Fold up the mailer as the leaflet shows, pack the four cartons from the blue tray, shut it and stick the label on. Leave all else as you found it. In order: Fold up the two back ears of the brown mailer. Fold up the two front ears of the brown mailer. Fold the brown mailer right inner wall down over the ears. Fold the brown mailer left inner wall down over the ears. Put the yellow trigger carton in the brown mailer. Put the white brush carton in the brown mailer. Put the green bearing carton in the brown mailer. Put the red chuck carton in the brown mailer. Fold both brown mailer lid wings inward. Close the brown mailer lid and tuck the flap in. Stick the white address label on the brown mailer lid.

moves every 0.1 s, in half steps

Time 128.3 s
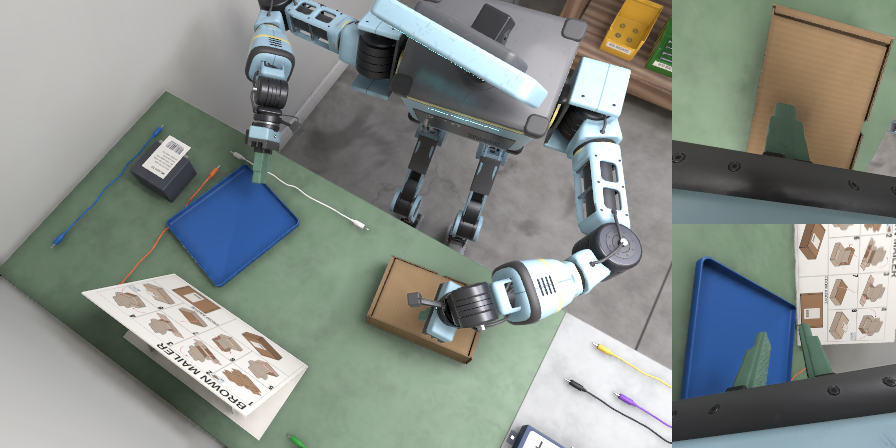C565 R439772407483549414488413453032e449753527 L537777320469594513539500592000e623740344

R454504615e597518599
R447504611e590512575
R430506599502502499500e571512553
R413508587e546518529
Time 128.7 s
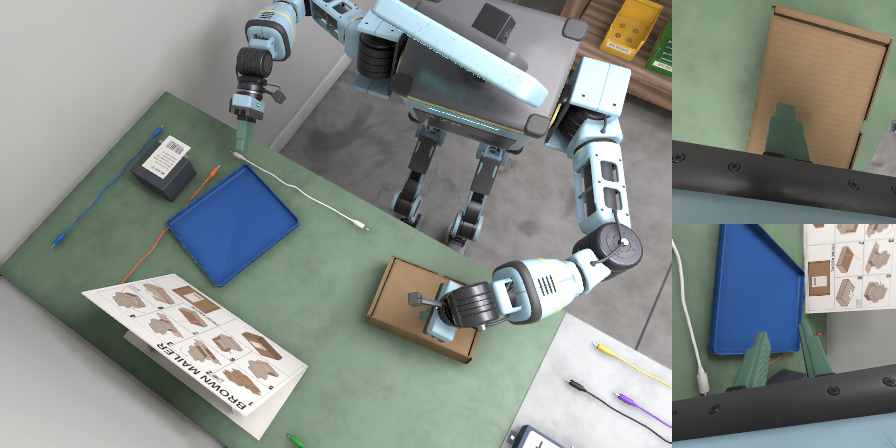C565 R426773430481550415487413452032e468756544 L538777320469594513539500592000e623740344

R403514574498502501500e523528509
R395518568497504503500e510532499
R391522566500506503500e492526488
R391522564500508503500e487524485
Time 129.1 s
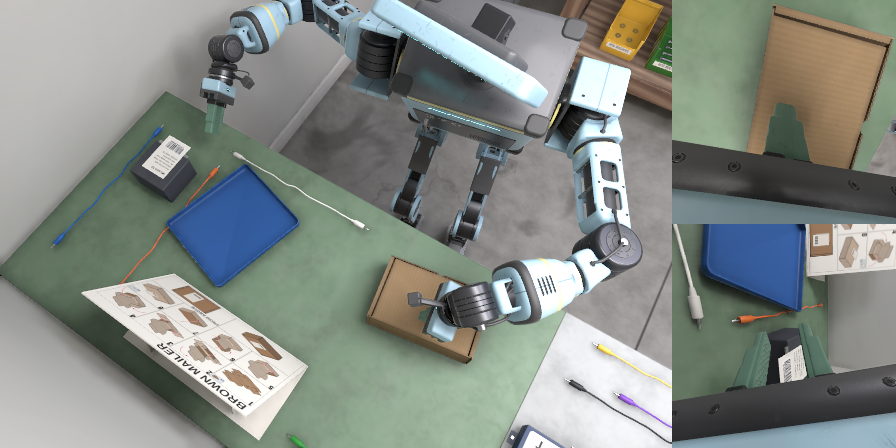C565 R403777445477549416486413453032e471762544 L537777320469594513539500592000e623740344

R390524562497508503500
R397522558497506503500
R437514537
R478504511501502502500
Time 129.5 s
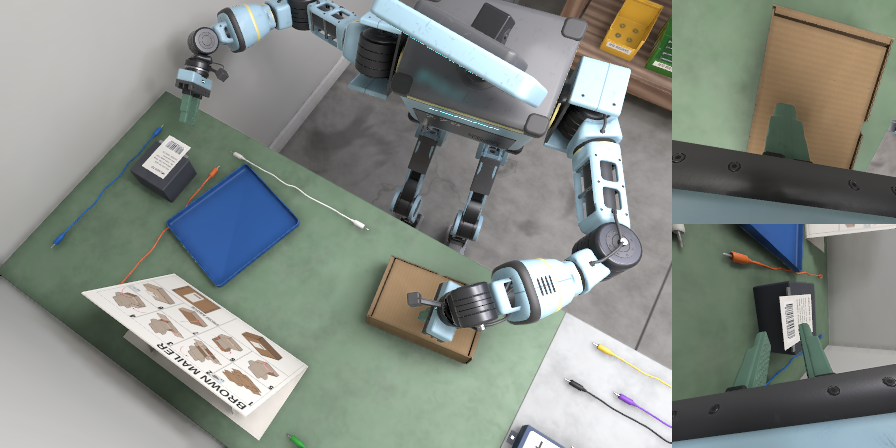C565 R386780455474547415486411456032e466766540 L537777320469594513539500592000e623740344

hold
hold
R491518477500502500500
R479534457500504500500
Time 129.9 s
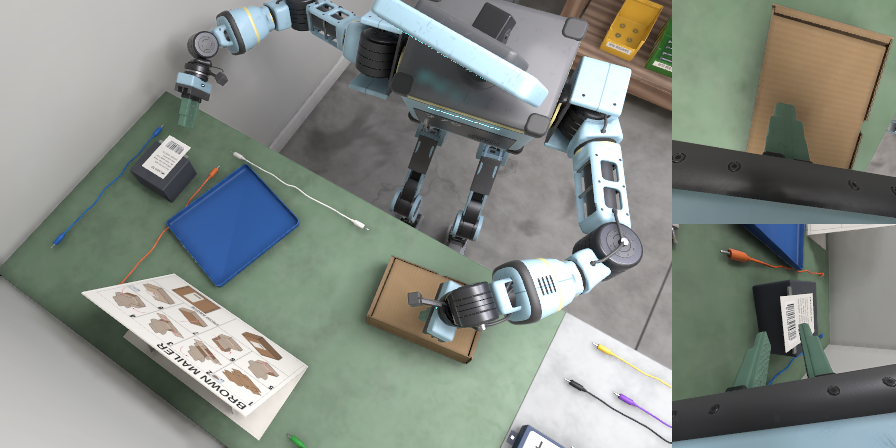C565 R385783452473547416486412455032e465766539 L538777320469594513539500592000e623740344

R474530451
R476516460
R483504470
R486498478500502500496
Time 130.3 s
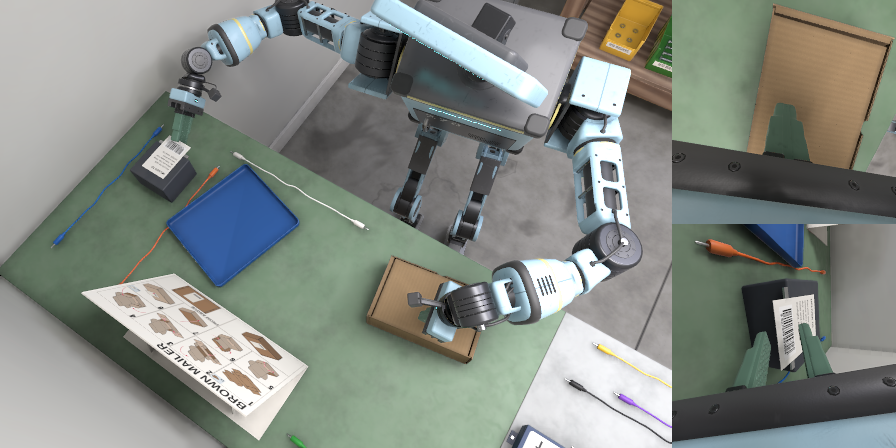C565 R380786444472547416485412456031e459764534 L537777320469594513539500592000e623740344

R491496487
R496494495500500500484
R499492498
R500490500500500500486
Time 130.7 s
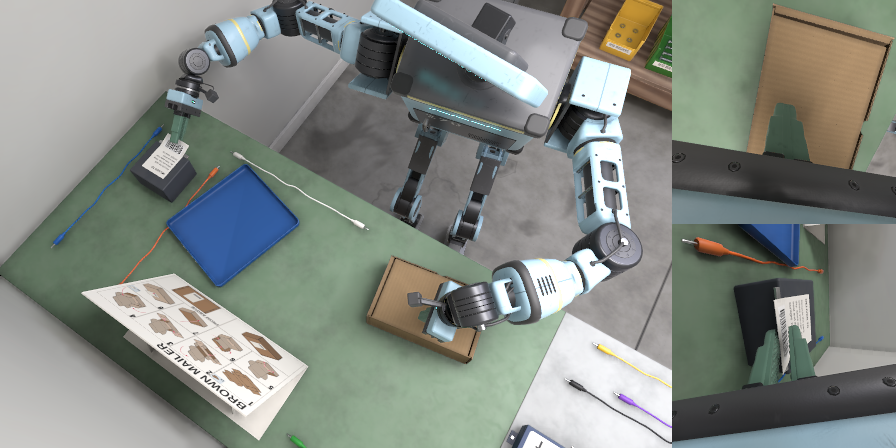C565 R379785442472547416485412456012e457763533 L537777320469594513539500592000e623740344

R500492500
hold
R500498500
hold
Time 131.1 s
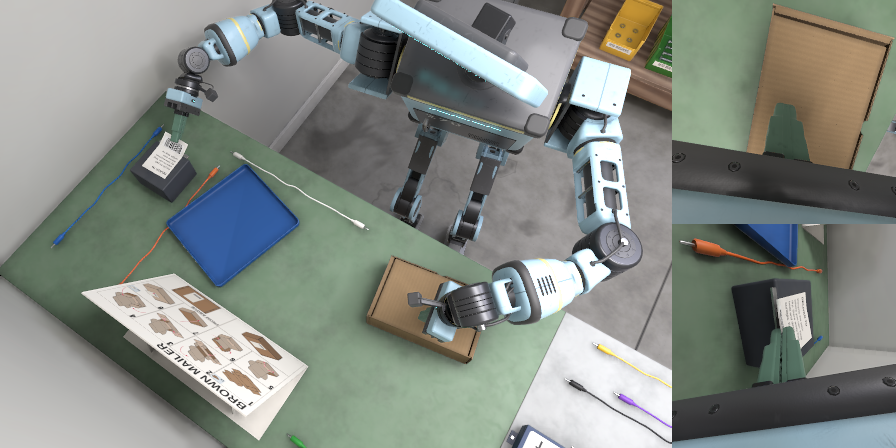C565 R379784442472547416485412456000e457763533 L537777320469594513539500592000e623740344

hold
hold
R499486498
R499470496
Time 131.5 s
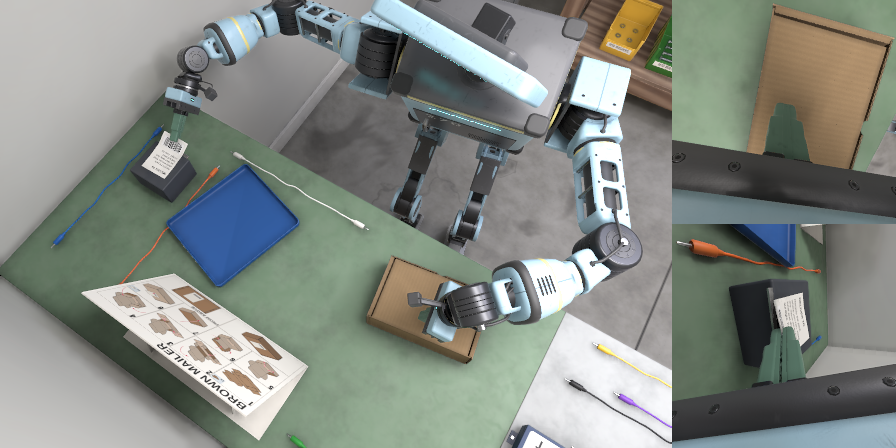C565 R379783442472547416485412456000e457763533 L537777320469594513539500592000e623740344

R496454493
R494444490
R499434480
R511432470e485484489
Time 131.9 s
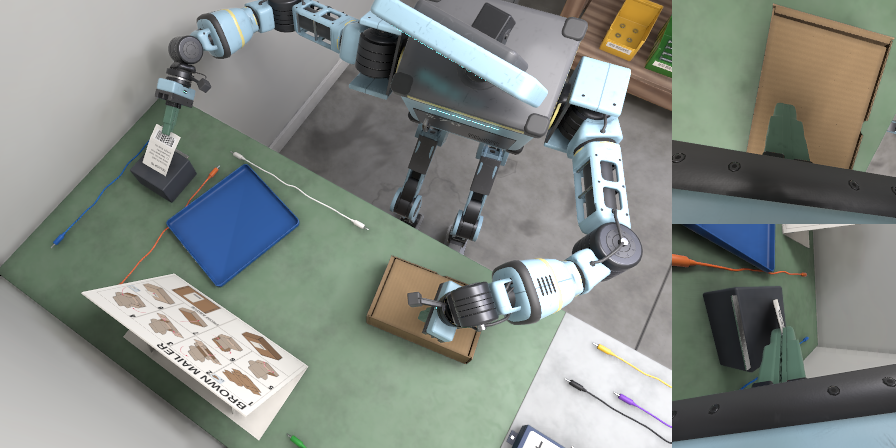C565 R379769439472547416485412456000e454758531 L537777320469594513539500592000e623740344

R548440454e497490500
R581454441e505486509
R601474433500498500500e508484512
R607490428500496500500e502486506
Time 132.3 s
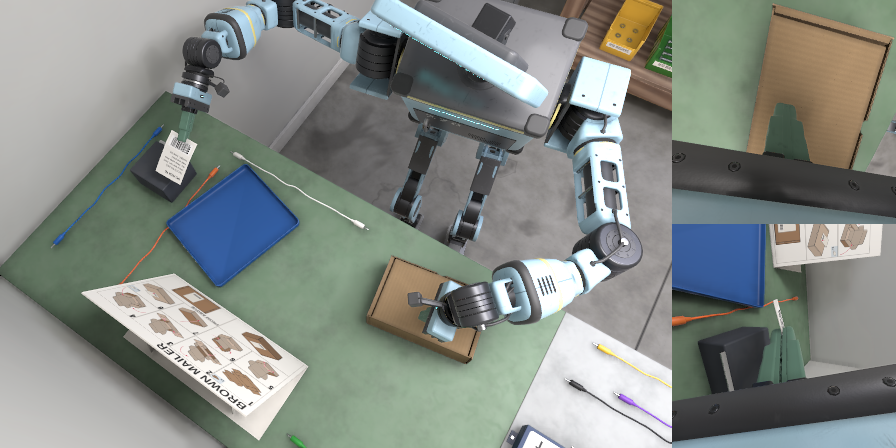C565 R396761426473547416485412455000e454755532 L538777320469594513539500592000e623740344

R607496425e495486497
R607498425500496500500e486484486
R608500427500496500500e479486478
R608500426500496500500e471486469
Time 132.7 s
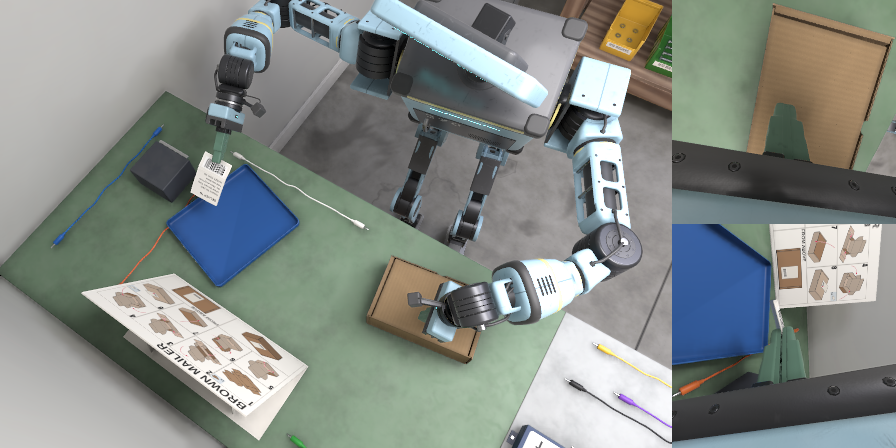C565 R420760410475547416487412455000e451752530 L537777320469594513539500592000e623740344

R607500425499496498500e463484453
R604500425499496498500e456482443
R600500420500496500500e448472421
R596500416
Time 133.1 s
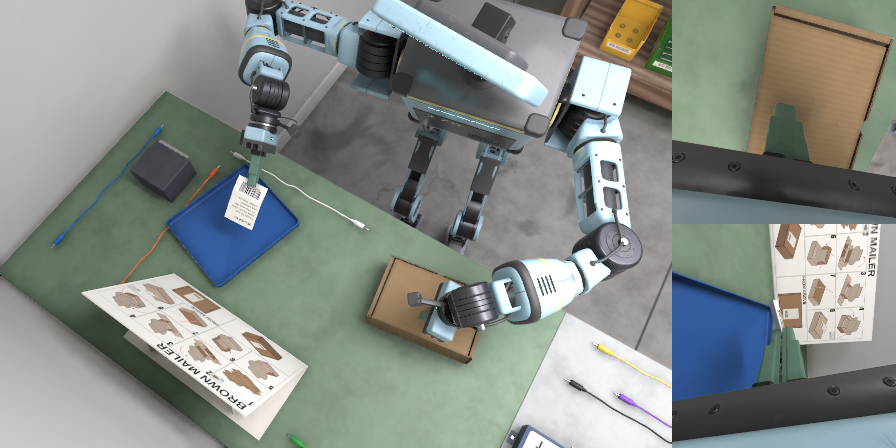C565 R442760393477547415489412454000e442748517 L537777320469594513539500592000e623739344

R594500410500496500500
R590500408
R594500413499496498500
R601500422
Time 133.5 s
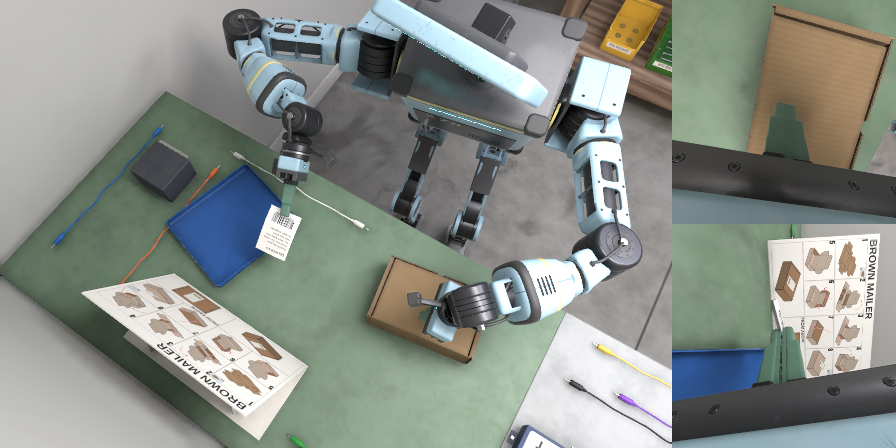C565 R462760373480547414490412454000e432738489 L537777320469594513539500592000e623740344

R610498432500498500500e496456354
R617498440500496500500
R618498447500496500500
R619500449500496500500e540470356
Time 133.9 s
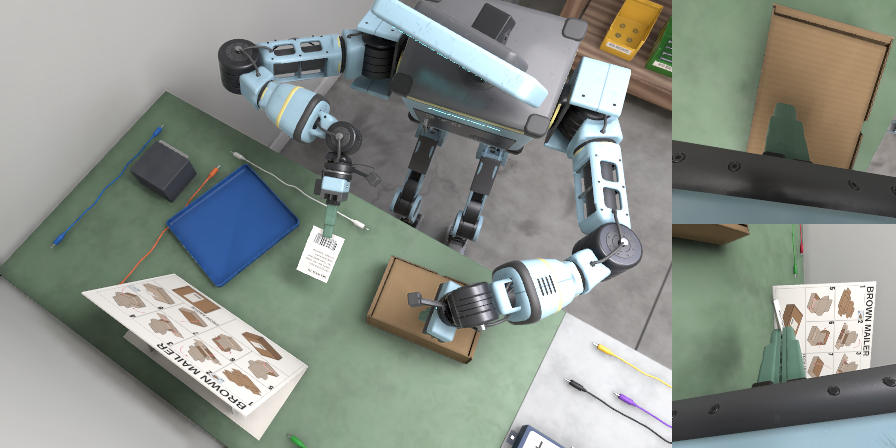C565 R487760361482547414490412454000e434730457 L537777320469594513539500592000e623740344

R615498441500496500500e556474358
R612498434500496500500e565478369
R612504431500496500500e575490376
R612504434498496501500e583494388
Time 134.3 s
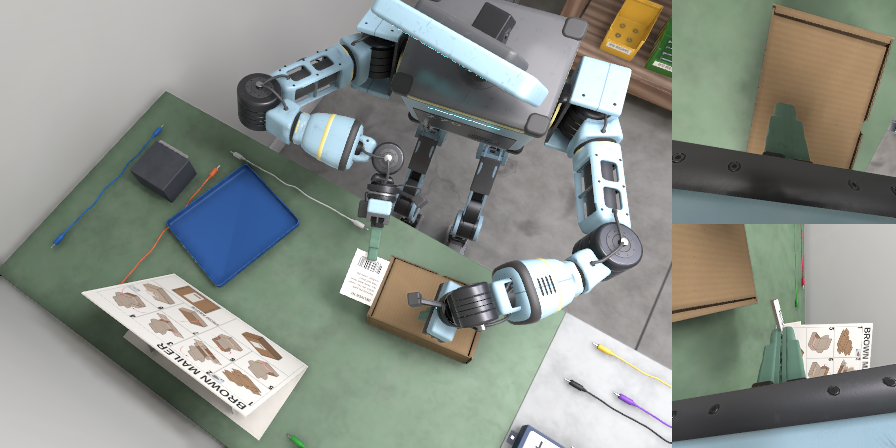C565 R509760348484547413491412454000e448726428 L537777320469594513539500592000e623739344

R617508443e595494396
R619516454e601500406
R612532468
R596556484
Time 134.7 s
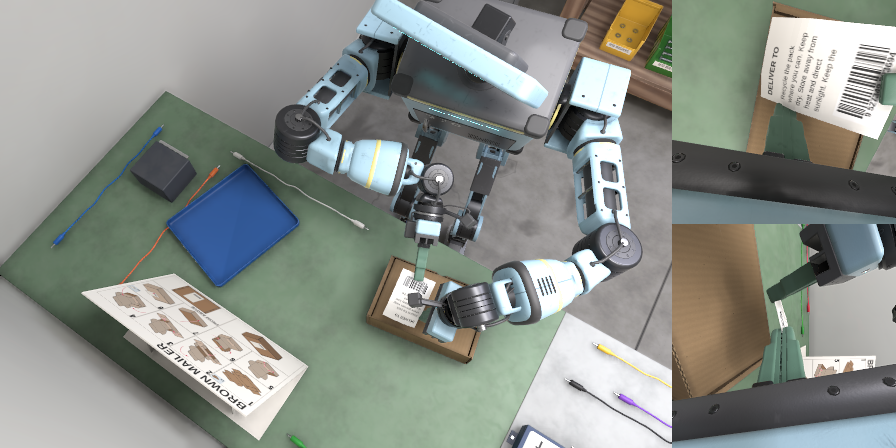C565 R536766338484547413492412454000e469727408 L538777319469594513538500592000e623740344

R559562502
R529564515
R510558521e506530492
R506550519e506524495
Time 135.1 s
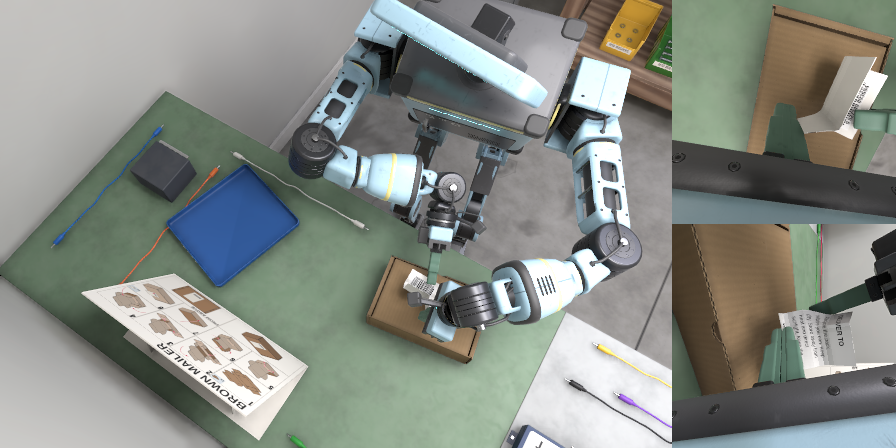C565 R542778340484547413492412454000e477735402 L537777320469594513539500592000e623740344

R506538513e505518496
R504526507
R500512503
hold
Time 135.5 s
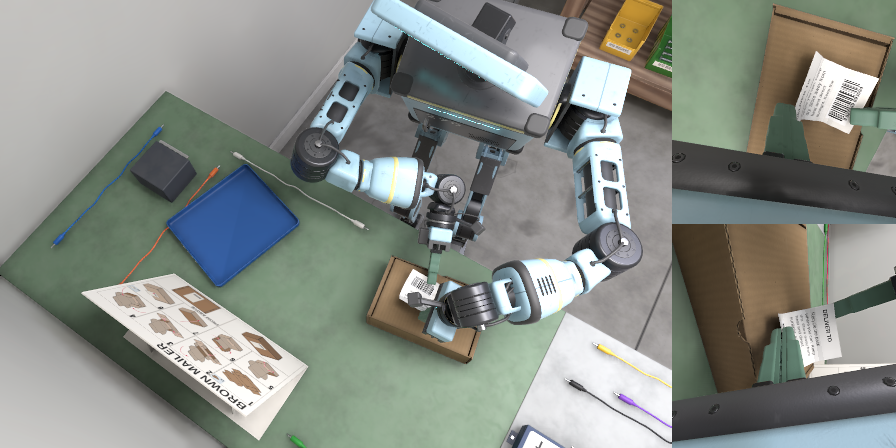C565 R543783342485547413492412454000e478738401 L537777320469594513539500592000e623739344

hold
hold
R500496500 L485500489
R502492499 L473500478
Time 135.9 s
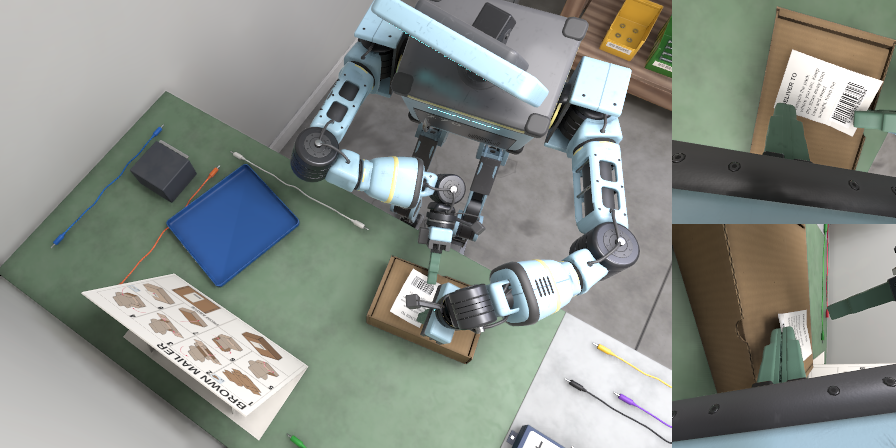C565 R543783342485547413492412454000e478738401 L536777318469594513539500592000e621739344

R503490497498496494500 L475498471
R505490496497494490500 L487498472
R507494496493490485500 L494500481
R512500495491488484500 L497500490
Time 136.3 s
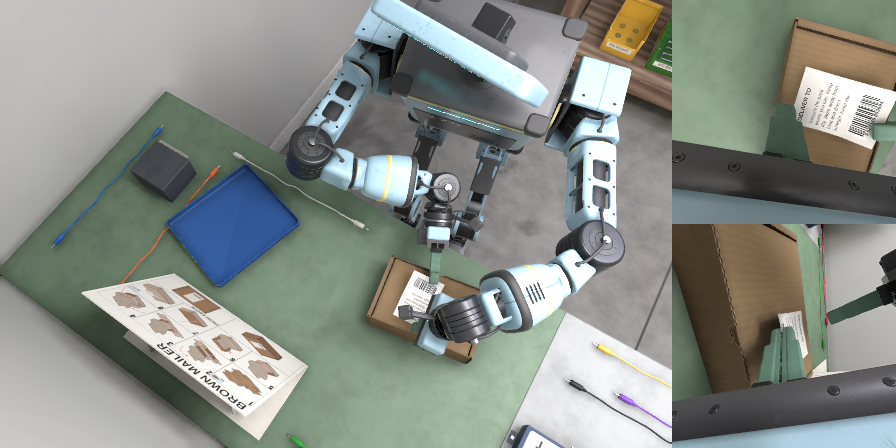C565 R544781341493544411487411457000e475738403 L533777313469594513539500592000e615739345

R507506496494490487500
R506510498497494490500
hold
R503504500499498498500
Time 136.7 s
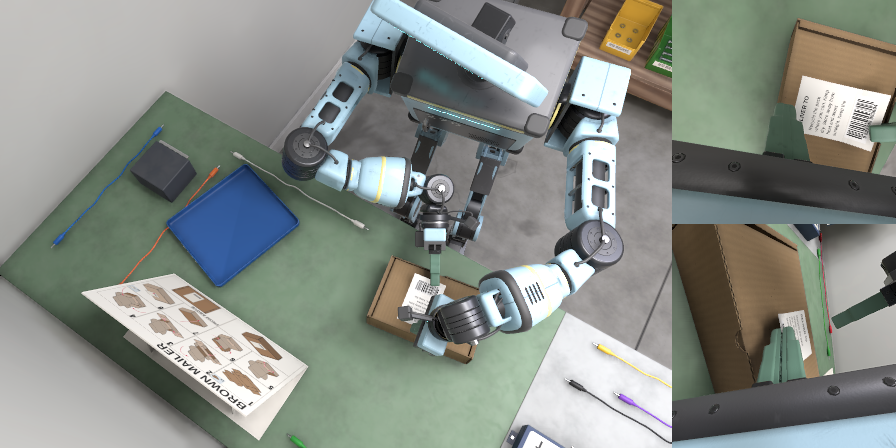C565 R545783341499542409484411458000e472742404 L533777313469594513539500592000e614739345

hold
hold
R501500502 L495522531
L490542556
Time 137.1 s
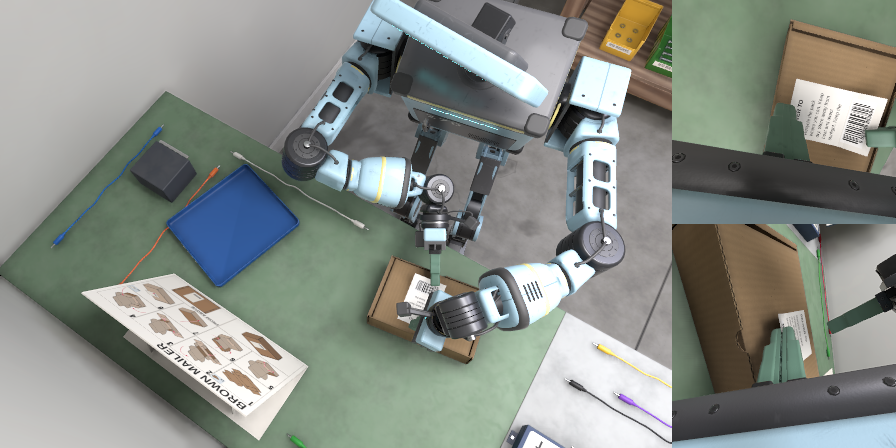C565 R545783341499542409484410459000e472742404 L532780317469594513539500592000e615740345

L493544548
L498532523
R501500502 L501524507501500502500
R501500502500500500510 L500518503
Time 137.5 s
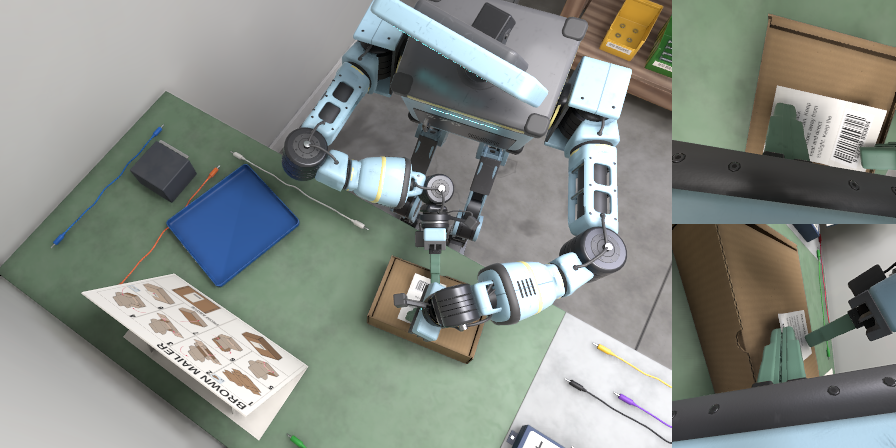C565 R545783341499542409484410459001e472742404 L531787322468594513539500592000e618745344

hold
L500506500
hold
R498500501
R501496507
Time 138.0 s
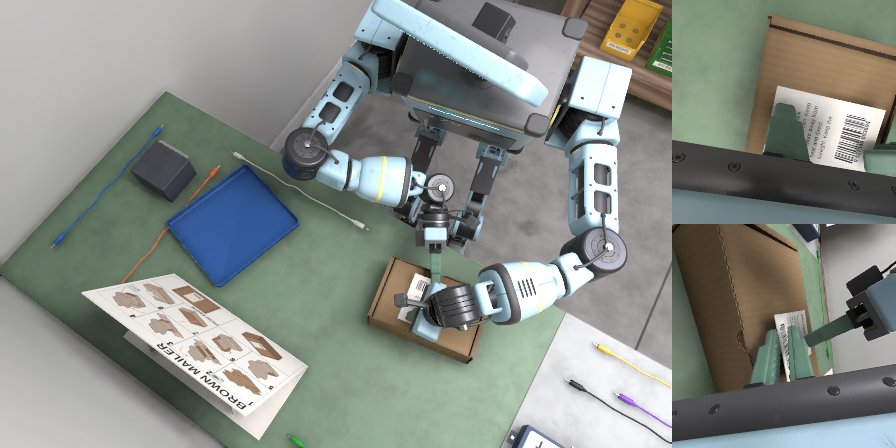C565 R545783341499542409484410459010e472742404 L531787322468594513539500592000e619745344

R506492516
R508492522504504507500
R508496525507508515500
R509498526508510519500e540476479
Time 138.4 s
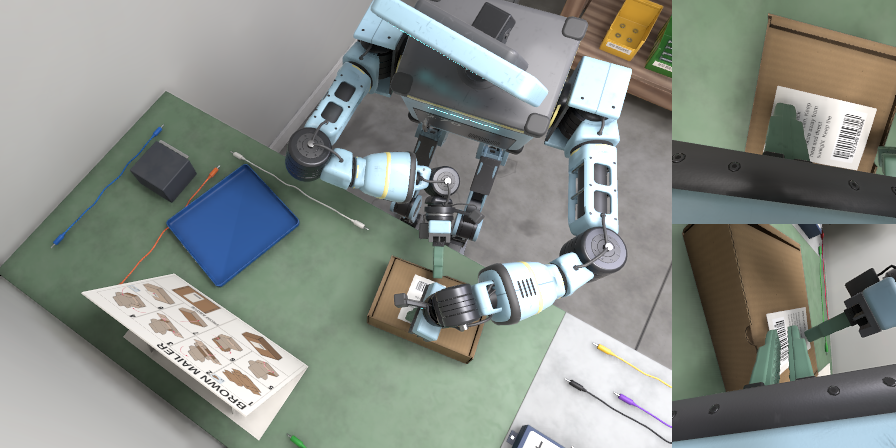C565 R547781346495544410487411457010e475740403 L531787322468594513539500592000e619745344

R509502529508510519500 Le499494498
R511524535
R511546535503500503500
R504556520
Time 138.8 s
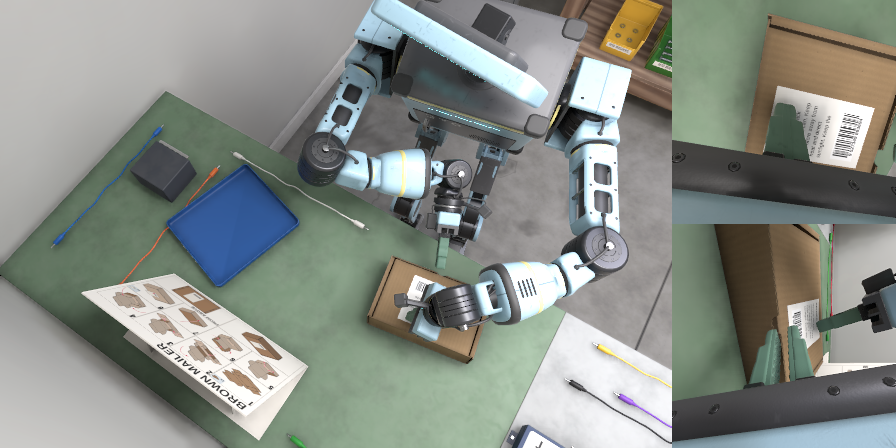C565 R549786353487547413493412453010e482741399 L531787322468594513539500592000e619744344

R500550503
R496534493
R497518490
R496508493
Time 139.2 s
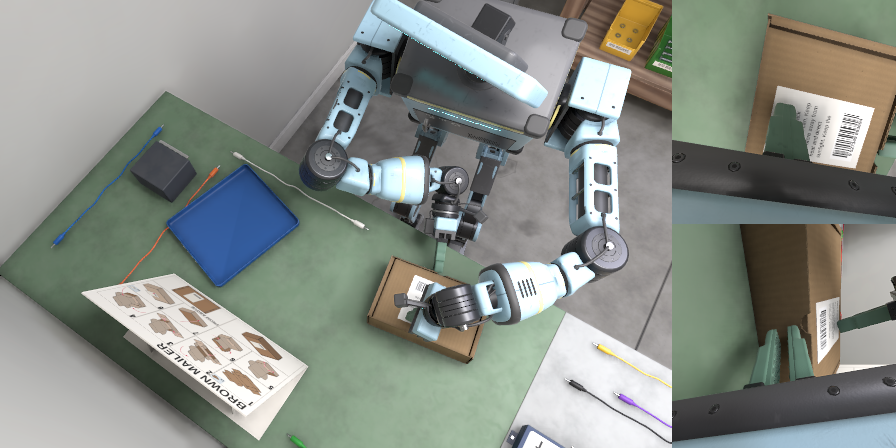C565 R549794353487547413493412453010e482746399 L531787322468594513539500592000e619744344

R497502497
hold
hold
L502506506
L506506516
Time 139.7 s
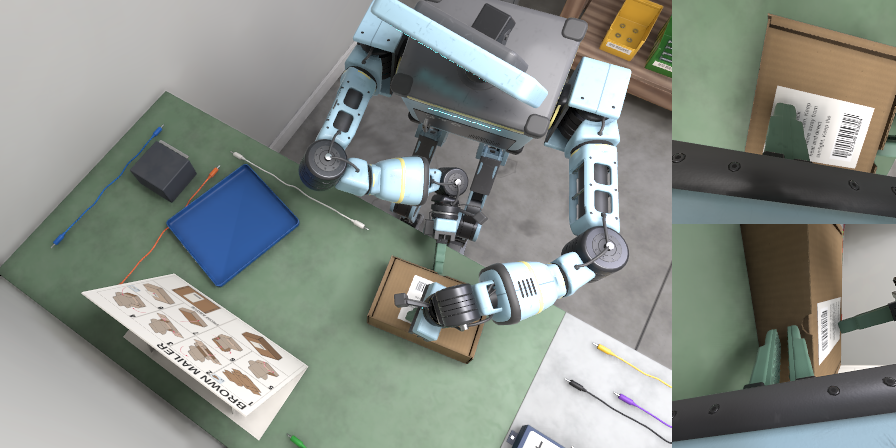C565 R549794352488547413493412453010e482746399 L531787322468594513539500592000e619744344

L512506529
L518506543
L521506550
L524508553
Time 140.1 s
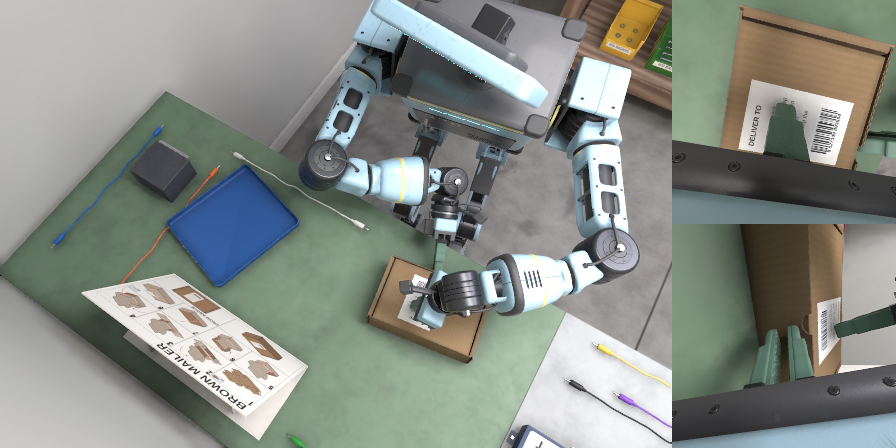C565 R549794352488547413493412453010e482746399 L535787330468594512538501592000e625745343

L524508553
L523508552
L520506548
L517506541e521498500
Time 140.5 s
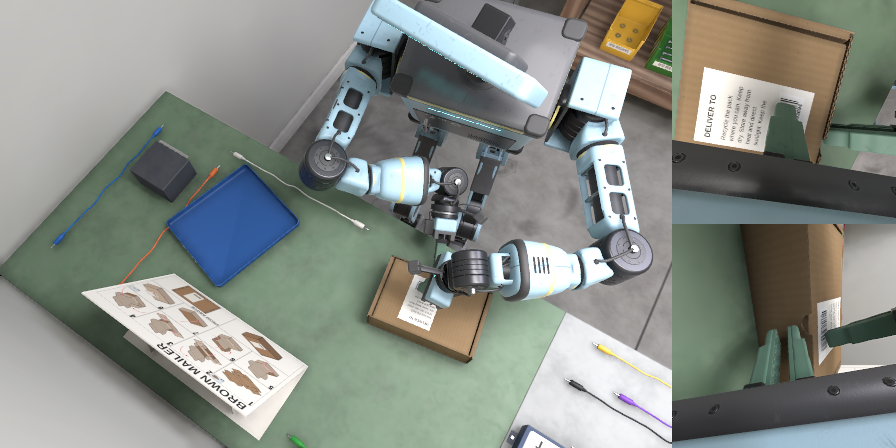C565 R549794352488547413493412453010e482746399 L539787339468594512538501592000e632746343

L512506529
L506506516
L501506507
hold
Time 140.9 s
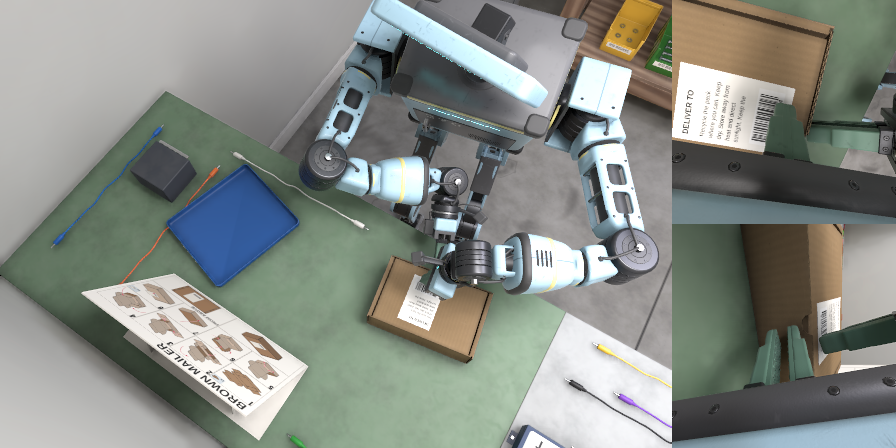C565 R549794352487547413493412453010e482746399 L541788344468594513538501592000e634745343

hold
R483474523510496497535e468472514 L502470499500502500540
R461448546522490489500e427446538 L509438492500502500540
R442436549525484484500 L530434474500500500540
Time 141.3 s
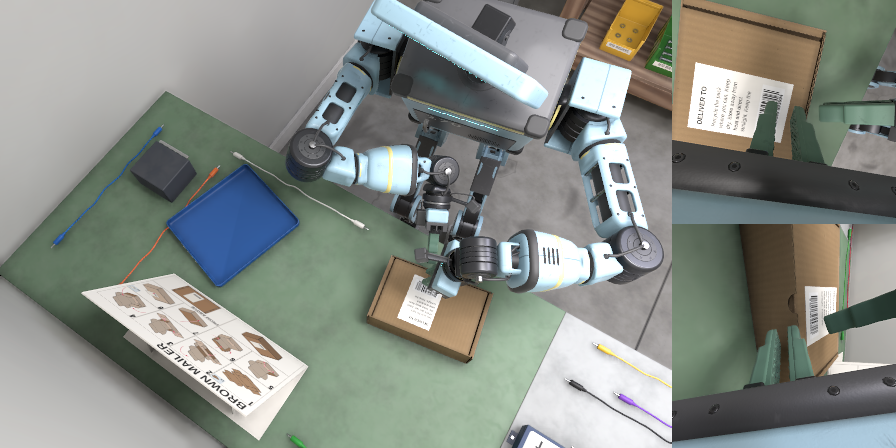C565 R543787358494556418491417444010e475740403 L542779343468594513539500592023e634742343

R431440543526480481500 L556460461502500499529
R428440535524478479500 L568472450
R432444531522478479500 L571474448e557488509
R460462521512486487500 L571474450
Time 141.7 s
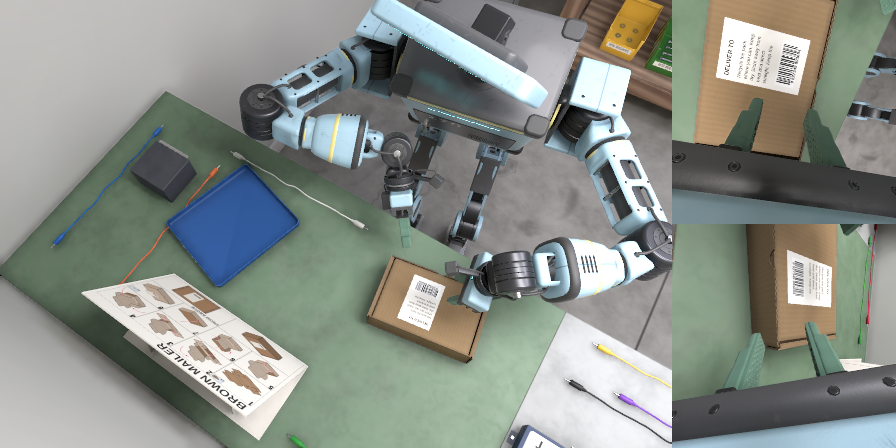C565 R528775365515568428490429431045e449731426 L557773333468594514539500592045e645740344

R487484509 L571474450
L572476446
R500502497500500500500 L568478450
L542486472
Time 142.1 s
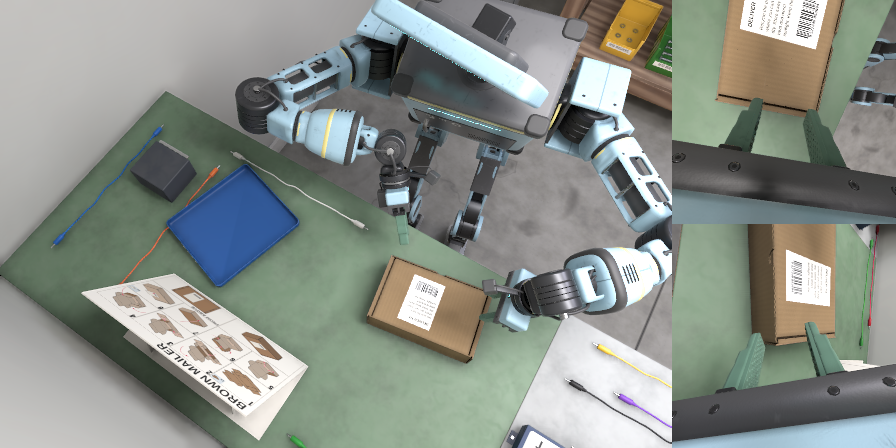C565 R528774366516568429490429430045e446730429 L572768323468594514539500592045e654739347

hold
hold
hold
hold
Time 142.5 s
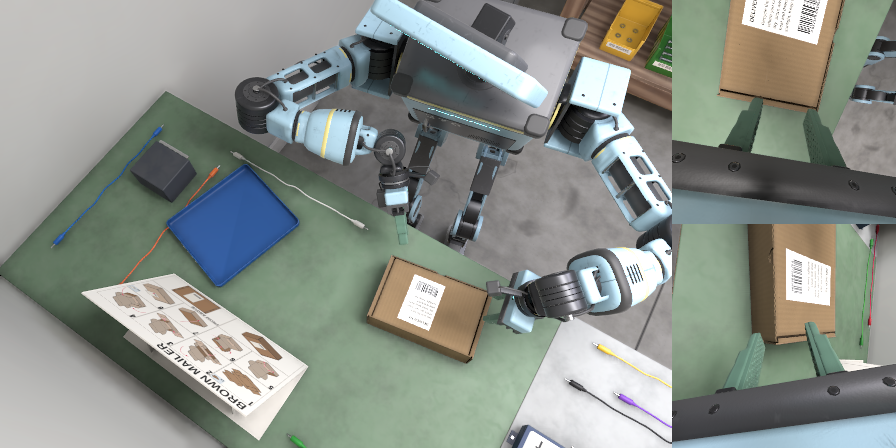C565 R528774366516568429490429430045e446730429 L572768322468594514540500592045e655739347

hold
hold
hold
hold
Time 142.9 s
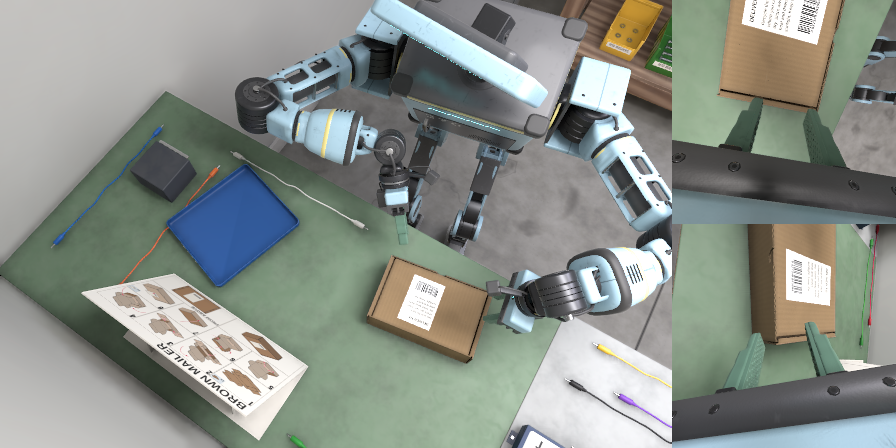C565 R528774366516568429490429430045e446730429 L572768322468594514539500592045e655739347

hold
hold
hold
hold
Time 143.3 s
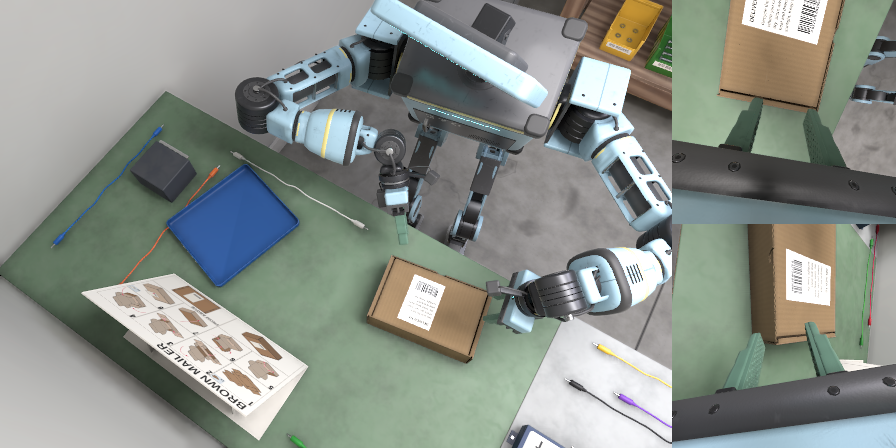C565 R528774366516568429490429430045e446730429 L572768322468594514539500592045e655739347

done
